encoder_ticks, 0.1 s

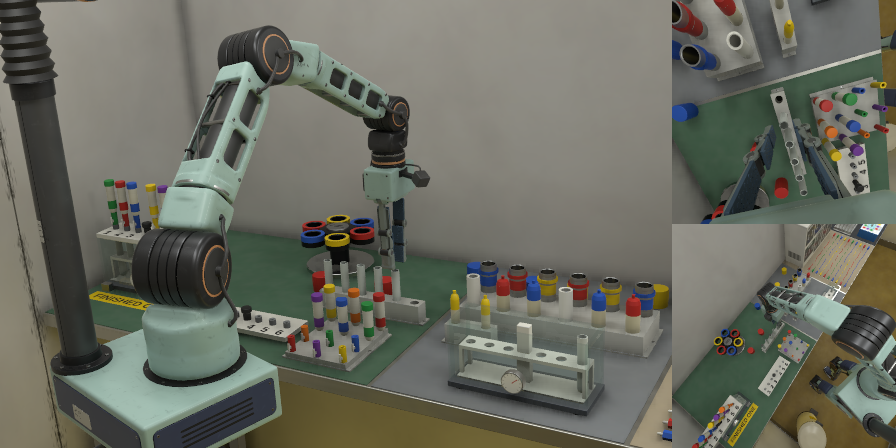R joints -26 42 -17 81 13 59 80, 585 147 997, -1 0 -100, -96 -28 1, 32. Torso joints 408. Base. Camera -589 -1055 1640, 62 72 -32, 74 -67 -7
1751,2525,1849,2971,2201,2724,2954,32,408,0,0,2048

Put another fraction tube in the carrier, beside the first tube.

1751,2529,1850,2973,2202,2718,2953,32,408,0,0,2048
